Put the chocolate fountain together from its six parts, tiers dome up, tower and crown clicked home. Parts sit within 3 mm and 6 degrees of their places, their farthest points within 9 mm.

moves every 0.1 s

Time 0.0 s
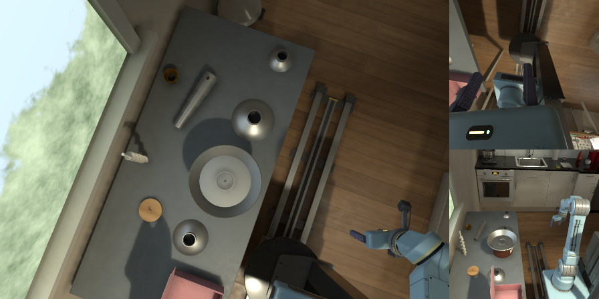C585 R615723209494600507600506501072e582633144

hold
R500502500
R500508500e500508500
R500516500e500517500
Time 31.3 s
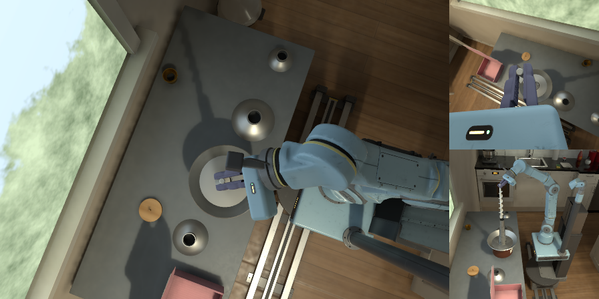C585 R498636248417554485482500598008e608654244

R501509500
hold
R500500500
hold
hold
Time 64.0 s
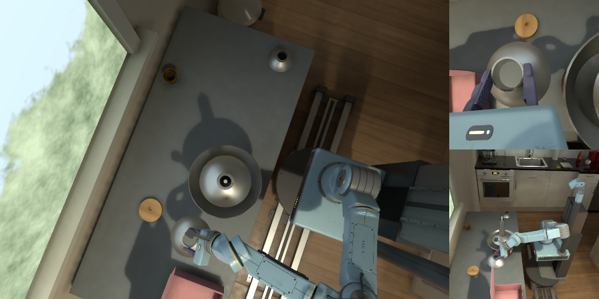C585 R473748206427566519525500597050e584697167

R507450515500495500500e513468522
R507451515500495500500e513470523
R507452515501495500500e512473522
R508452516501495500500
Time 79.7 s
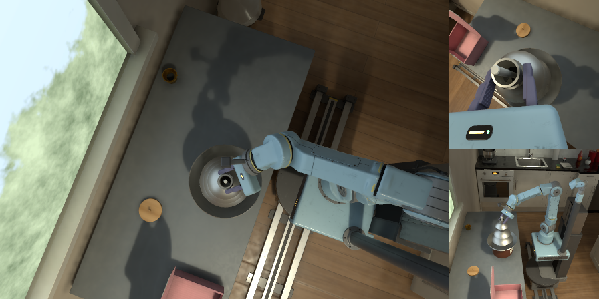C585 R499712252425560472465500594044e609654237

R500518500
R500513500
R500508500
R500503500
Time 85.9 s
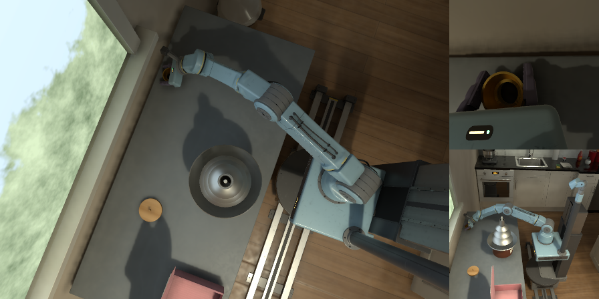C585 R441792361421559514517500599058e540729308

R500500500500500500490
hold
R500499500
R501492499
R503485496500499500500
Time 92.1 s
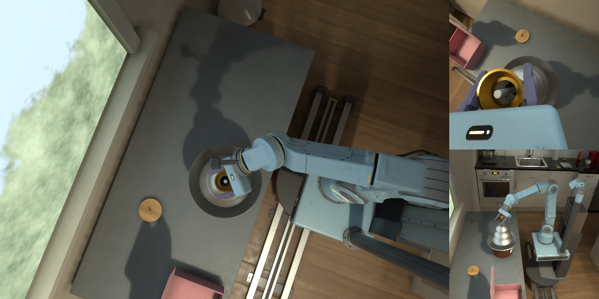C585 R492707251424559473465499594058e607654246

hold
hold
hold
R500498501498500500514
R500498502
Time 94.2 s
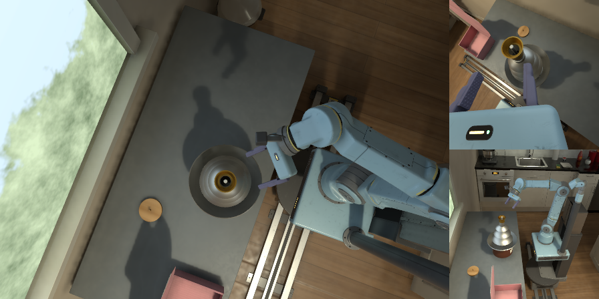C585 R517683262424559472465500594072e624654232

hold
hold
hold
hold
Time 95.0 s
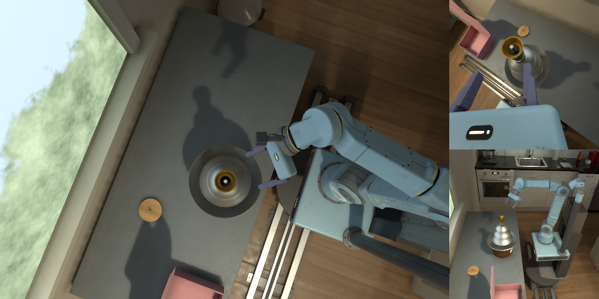C585 R517683262424559472465500594072e624654232

done
